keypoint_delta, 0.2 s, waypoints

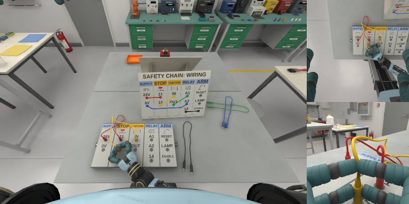R -192 594 174, -71 -1 70, 70 -2 71, 0, tips 19 -6 108, 19 6 107, -19 11 108, -19 -11 108. L -271 57 343, 0 100 0, 100 0 0, 112, tips 19 66 131, 19 -66 131, -19 -66 131, -19 66 131. Base. Head 0 53. Camera 1524, 0 80 61, 100 0 0

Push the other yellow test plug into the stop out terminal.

R501510500499501500499501500t500508493i500488490m500485488r500515488 L500500500 B500500500
